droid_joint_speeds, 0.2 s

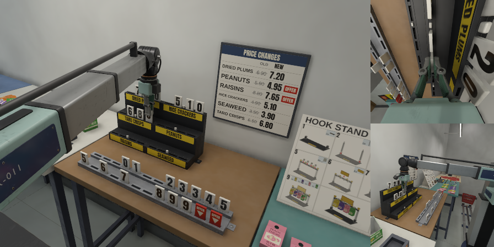R joints 74 92 202 201 0 -92 -74, 284 -831 158, 0 0 -100, -1 -100 0, 5. Torso joints 689. Base. Camera -296 -53 612, 41 -78 -46, -87 -49 5

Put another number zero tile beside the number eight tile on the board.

[0.00, -0.03, 0.001, 0.001, 0.00, 0.03, 0.00, 1.00, 0.000, 0.000, 0.000, 0.00]
